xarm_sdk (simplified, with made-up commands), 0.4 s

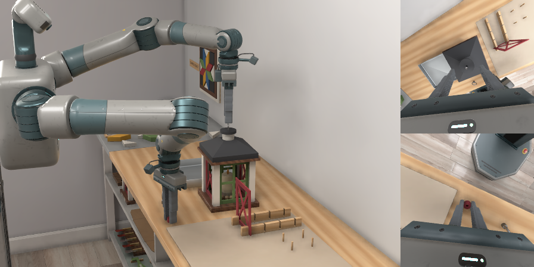R 469 -132 17, 0 0 -100, -35 94 0, 22. L 703 -15 314, 0 0 -100, -26 -96 0, 76. Base. Camera 89 -1940 918, 25 92 -31, 97 -26 -1
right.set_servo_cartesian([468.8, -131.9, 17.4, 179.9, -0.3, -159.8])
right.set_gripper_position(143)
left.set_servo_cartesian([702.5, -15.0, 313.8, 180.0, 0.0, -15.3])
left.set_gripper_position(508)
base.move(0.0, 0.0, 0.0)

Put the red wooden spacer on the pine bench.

right.set_servo_cartesian([468.8, -132.2, 13.6, 180.0, -0.3, -159.8])
right.set_gripper_position(0)
left.set_servo_cartesian([702.4, -14.2, 311.8, 180.0, -0.1, -15.2])
base.move(-0.1, 0.0, 0.0)
